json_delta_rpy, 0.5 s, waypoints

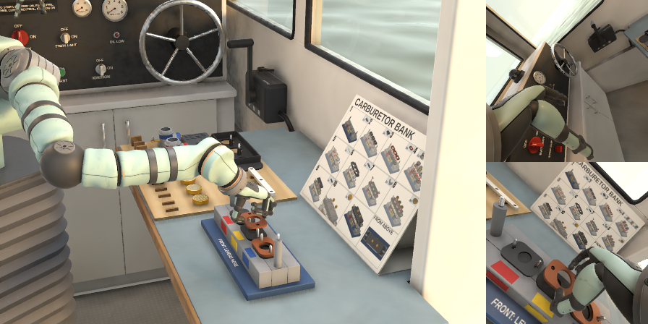R 234 -692 85, 8 7 -99, 85 -53 3, 26, tips 14 13 91, 13 66 92, 6 38 53. L 440 369 383, 0 0 -100, -100 0 0, 81, tips 13 10 103, 18 -89 104, 3 -89 105. Base. Camera -817 -1516 786, 72 58 -39, 63 -78 0

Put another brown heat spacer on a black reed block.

{"right": {"position": {"x": -0.1, "y": -0.3, "z": -22.4}, "grip": 0.14, "thumb": {"thumb_x": 0.2, "thumb_y": 6.2, "thumb_z": -1.2}, "index": {"index_x": 0.9, "index_y": -6.8, "index_z": -1.6}, "middle": {"middle_x": 0.0, "middle_y": 0.0, "middle_z": -0.1}}, "left": {"position": {"x": 0.1, "y": -0.1, "z": 0.0}, "rotation": {"roll": -0.1, "pitch": 0.0, "yaw": 0.0}}, "base": {"forward": 0.0, "left": 0.1, "turn_left": 0.0}}
